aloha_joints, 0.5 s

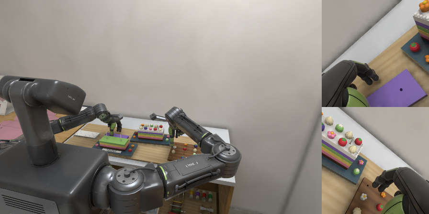R joints 89 56 -83 104 62 -71 52, 551 -252 953, 0 0 -100, 100 0 0, 69, tips 15 4 125, 24 89 125, 6 89 126, -10 40 66, -21 39 60. L joints 72 27 -68 84 44 -78 50, 618 118 893, -1 1 -100, -100 3 1, 69, tips 15 -5 125, 24 -89 125, 6 -89 126, -10 -40 66, -22 -39 60. Torso joints 363. Base. Camera -303 -392 1536, 88 22 -42, 24 -97 1
[1.255, 0.478, -1.179, 1.463, 0.770, -1.355, 0.865, 0.72, 0.015, -0.005, 0.125, 0.024, -0.089, 0.125, 0.006, -0.089, 0.126, -0.010, -0.040, 0.066, -0.022, -0.039, 0.060, 1.556, 0.975, -1.457, 1.820, 1.090, -1.245, 0.903, 0.72, 0.015, 0.004, 0.125, 0.024, 0.089, 0.125, 0.006, 0.089, 0.126, -0.010, 0.040, 0.066, -0.021, 0.039, 0.060, 0.363, 0.000, 0.000, 0.000]

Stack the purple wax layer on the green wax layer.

[1.241, 0.475, -1.180, 1.457, 0.758, -1.341, 0.877, 0.72, 0.015, -0.005, 0.125, 0.024, -0.090, 0.125, 0.006, -0.089, 0.126, -0.010, -0.041, 0.065, -0.022, -0.039, 0.060, 1.556, 0.975, -1.457, 1.819, 1.090, -1.245, 0.903, 0.72, 0.015, 0.005, 0.125, 0.024, 0.089, 0.125, 0.006, 0.090, 0.126, -0.010, 0.040, 0.065, -0.021, 0.039, 0.059, 0.363, 0.000, 0.000, 0.000]
